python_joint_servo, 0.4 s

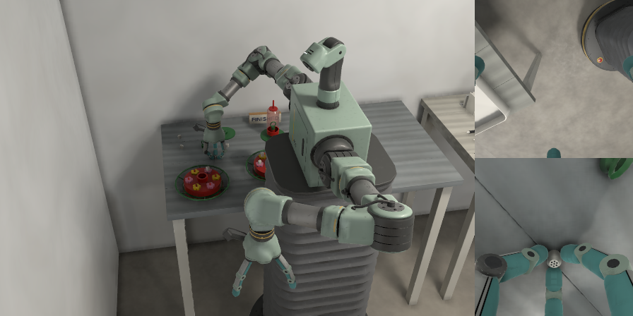R joints 50 82 -86 104 -124 68 -15, 326 -497 17, 0 0 -100, -92 -40 0, 17, tips 0 -16 147, 14 8 147, -15 8 147. L joints 5 110 0 128 -101 98 -84, 303 421 317, 0 0 -100, 0 -100 0, 142, tips 0 82 147, 71 -41 147, -71 -41 147. Torso joints 486. Base. Camera 474 1263 1352, -11 -79 -61, -99 15 -2
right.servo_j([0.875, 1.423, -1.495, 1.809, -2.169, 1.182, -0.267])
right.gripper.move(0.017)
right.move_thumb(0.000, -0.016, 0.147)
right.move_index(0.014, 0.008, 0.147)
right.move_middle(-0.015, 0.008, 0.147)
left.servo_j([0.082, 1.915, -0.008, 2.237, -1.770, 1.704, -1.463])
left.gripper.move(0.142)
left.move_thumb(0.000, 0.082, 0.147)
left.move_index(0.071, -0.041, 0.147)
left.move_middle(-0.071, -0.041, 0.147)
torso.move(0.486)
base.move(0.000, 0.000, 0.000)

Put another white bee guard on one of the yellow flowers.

right.gripper.move(0.000)
right.move_thumb(0.000, -0.009, 0.144)
right.move_index(0.006, 0.003, 0.143)
right.move_middle(-0.007, 0.005, 0.143)
